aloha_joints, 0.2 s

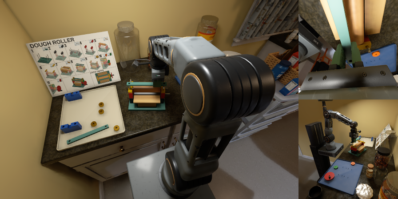R joints 6 2 111 0 67 -77, 430 -38 168, 0 -1 -100, 95 -32 0, 17. Torso joints 520. Base. Camera 12 142 602, 59 -20 -78, -32 -95 0
[0.101, 0.037, 1.939, -0.006, 1.164, -1.340, 0.18, 0.520, 0.000, 0.000, 0.000]

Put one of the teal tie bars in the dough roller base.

[0.102, 0.039, 1.944, -0.004, 1.158, -1.340, 0.00, 0.520, 0.000, 0.000, 0.000]
